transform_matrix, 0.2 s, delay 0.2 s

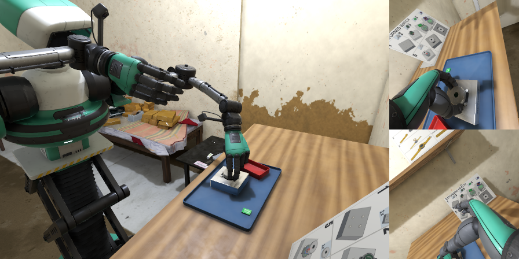R 450 116 399, 43 83 -35, 88 -48 -6, 96, tips 15 -12 123, 21 106 124, 4 106 125, -13 107 122, -28 104 102. L 483 329 54, -1 0 -100, -72 70 1, 43, tips 14 -17 124, 24 -75 126, 6 -75 126, -10 -40 60, -21 -40 55. Base. Camera 851 -250 502, -62 68 -39, 75 66 -3
right matrix: 0.218 0.877 0.429 0.450 0.281 -0.477 0.833 0.116 0.935 -0.061 -0.350 0.399; gripper: 0.096; thumb: 0.015 -0.012 0.123; index: 0.021 0.106 0.124; middle: 0.004 0.106 0.125; ring: -0.013 0.107 0.122; little: -0.028 0.104 0.102
left matrix: -0.699 -0.715 -0.006 0.483 -0.715 0.699 0.002 0.329 0.003 0.006 -1.000 0.054; gripper: 0.043; thumb: 0.014 -0.017 0.124; index: 0.024 -0.075 0.126; middle: 0.006 -0.075 0.126; ring: -0.010 -0.040 0.060; little: -0.021 -0.040 0.055
base: 0.000 0.000 0.000

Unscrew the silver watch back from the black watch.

right matrix: 0.218 0.876 0.430 0.450 0.281 -0.478 0.832 0.116 0.935 -0.061 -0.351 0.399
left matrix: -0.113 -0.994 -0.010 0.482 -0.994 0.113 -0.005 0.328 0.006 0.009 -1.000 0.054; gripper: 0.028; thumb: 0.016 -0.027 0.122; index: 0.023 -0.069 0.125; middle: 0.006 -0.070 0.124; ring: -0.010 -0.040 0.057; little: -0.021 -0.040 0.053
